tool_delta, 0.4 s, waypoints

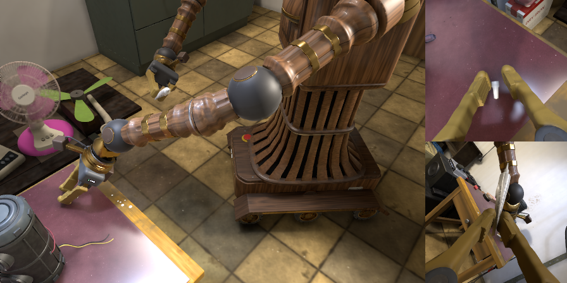R -144 480 693, 3 -6 -100, -80 -60 1, 4. L -340 586 446, -70 70 -18, -24 0 97, 18. Camera 1054, 0 69 73, 100 0 0

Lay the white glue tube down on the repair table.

R500500500500500500496 L512517446493483507504
